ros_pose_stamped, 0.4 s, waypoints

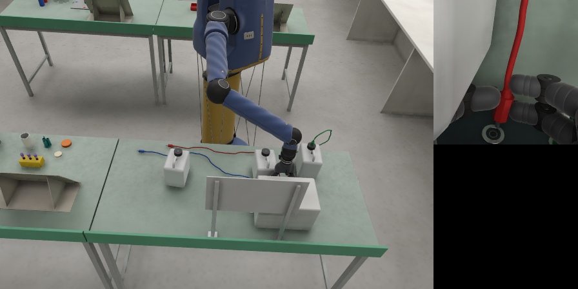R 880 -334 65, 8 -4 -100, 46 89 0, 7, tips 0 -17 158, 15 12 160, -15 14 160. Base. Camera 1556 -1356 1577, -54 43 -73, 58 81 5
pose: {position: {x: 0.8798, y: -0.3336, z: 0.0655}, orientation: {x: 0.236, y: 0.971, z: -0.009, w: 0.042}}
gripper: {position: 0.0070}
thumb: {thumb_x: 0.0000, thumb_y: -0.0166, thumb_z: 0.1584}
index: {index_x: 0.0152, index_y: 0.0120, index_z: 0.1601}
middle: {middle_x: -0.0152, middle_y: 0.0139, middle_z: 0.1603}
base: {forward: 0.0000, left: 0.0000, turn_left: 0.000}

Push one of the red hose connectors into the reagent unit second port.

pose: {position: {x: 0.8829, y: -0.3394, z: 0.0684}, orientation: {x: 0.240, y: 0.970, z: -0.007, w: 0.029}}
gripper: {position: 0.0000}
thumb: {thumb_x: 0.0000, thumb_y: 0.0031, thumb_z: 0.1462}
index: {index_x: 0.0152, index_y: -0.0048, index_z: 0.1507}
middle: {middle_x: -0.0152, middle_y: -0.0039, middle_z: 0.1503}
base: {forward: 0.0000, left: 0.0001, turn_left: 0.000}
